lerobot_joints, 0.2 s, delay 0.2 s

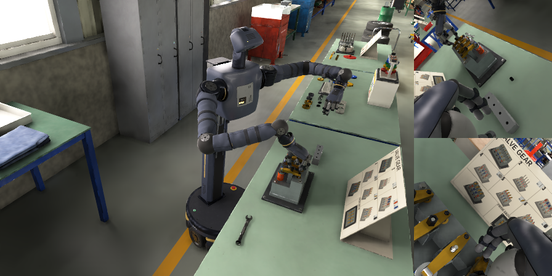R joints 65 39 -56 99 66 -73 10, 585 -127 1028, 0 0 -100, 76 65 0, 31, tips 15 21 125, 24 67 126, 6 66 125, -10 40 66, -21 39 60. L joints 82 85 -72 104 124 -81 -59, 419 370 1088, 0 0 -100, -21 98 0, 23, tips 15 -27 124, 24 -66 125, 6 -66 125, -9 -40 66, -21 -39 59. Torso joints 727. Base. Camera 1141 -1125 1823, -65 55 -53, 63 78 3
{"right_j1.pos": 64.9, "right_j2.pos": 39.4, "right_j3.pos": -55.8, "right_j4.pos": 98.9, "right_j5.pos": 66.4, "right_j6.pos": -72.9, "right_j7.pos": 9.8, "right_grip.pos": 32, "right_thumb_x.pos": 15.4, "right_thumb_y.pos": 20.6, "right_thumb_z.pos": 125.4, "right_index_x.pos": 23.5, "right_index_y.pos": 66.6, "right_index_z.pos": 125.6, "right_middle_x.pos": 6.0, "right_middle_y.pos": 66.1, "right_middle_z.pos": 125.1, "right_ring_x.pos": -10.3, "right_ring_y.pos": 40.4, "right_ring_z.pos": 66.0, "right_little_x.pos": -21.0, "right_little_y.pos": 38.7, "right_little_z.pos": 59.8, "left_j1.pos": 82.3, "left_j2.pos": 85.3, "left_j3.pos": -72.1, "left_j4.pos": 103.6, "left_j5.pos": 123.5, "left_j6.pos": -80.7, "left_j7.pos": -59.3, "left_grip.pos": 24, "left_thumb_x.pos": 15.2, "left_thumb_y.pos": -27.3, "left_thumb_z.pos": 124.2, "left_index_x.pos": 23.9, "left_index_y.pos": -65.8, "left_index_z.pos": 125.1, "left_middle_x.pos": 6.4, "left_middle_y.pos": -65.7, "left_middle_z.pos": 125.3, "left_ring_x.pos": -9.4, "left_ring_y.pos": -40.3, "left_ring_z.pos": 66.2, "left_little_x.pos": -20.9, "left_little_y.pos": -38.7, "left_little_z.pos": 59.4, "t1.pos": 727.4, "forward.pos": 0.0, "left.pos": 0.0, "turn_left.pos": 0.0}

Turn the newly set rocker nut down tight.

{"right_j1.pos": 65.6, "right_j2.pos": 38.0, "right_j3.pos": -55.8, "right_j4.pos": 95.3, "right_j5.pos": 66.8, "right_j6.pos": -72.5, "right_j7.pos": 7.6, "right_grip.pos": 21, "right_thumb_x.pos": 15.9, "right_thumb_y.pos": 31.2, "right_thumb_z.pos": 123.2, "right_index_x.pos": 23.5, "right_index_y.pos": 66.8, "right_index_z.pos": 125.6, "right_middle_x.pos": 6.0, "right_middle_y.pos": 66.1, "right_middle_z.pos": 125.1, "right_ring_x.pos": -10.3, "right_ring_y.pos": 40.3, "right_ring_z.pos": 65.9, "right_little_x.pos": -20.6, "right_little_y.pos": 38.7, "right_little_z.pos": 59.8, "left_j1.pos": 82.4, "left_j2.pos": 85.2, "left_j3.pos": -72.1, "left_j4.pos": 103.6, "left_j5.pos": 123.4, "left_j6.pos": -80.7, "left_j7.pos": -59.1, "left_grip.pos": 24, "left_thumb_x.pos": 15.3, "left_thumb_y.pos": -27.5, "left_thumb_z.pos": 124.2, "left_index_x.pos": 23.8, "left_index_y.pos": -66.4, "left_index_z.pos": 125.6, "left_middle_x.pos": 6.3, "left_middle_y.pos": -66.4, "left_middle_z.pos": 125.2, "left_ring_x.pos": -9.5, "left_ring_y.pos": -40.4, "left_ring_z.pos": 66.2, "left_little_x.pos": -20.7, "left_little_y.pos": -38.6, "left_little_z.pos": 59.4, "t1.pos": 727.4, "forward.pos": 0.1, "left.pos": 0.0, "turn_left.pos": 0.0}
